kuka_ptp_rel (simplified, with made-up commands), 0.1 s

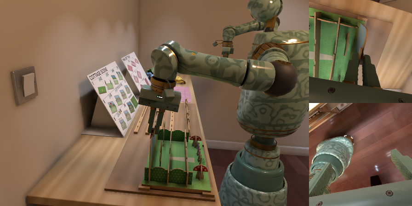R joints 30 121 -19 138 -91 88 -173, 283 -384 232, -1 0 -100, 0 -100 0, 110. L joints 127 97 -110 84 120 -109 -50, 366 657 178, 14 5 -99, 94 29 15, 9. Torso joints 318. Base. Camera 143 1210 461, 35 -88 -32, -92 -39 3

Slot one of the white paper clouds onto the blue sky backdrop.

R: PTP_REL {A1 0.32, A2 0.11, A3 -0.25, A4 0.14, A5 0.06, A6 -0.05, A7 -0.04}
L: PTP_REL {A1 -1.13, A2 -2.41, A3 -0.61, A4 -3.04, A5 2.56, A6 -2.36, A7 0.33}
L: GRIP(0.0)
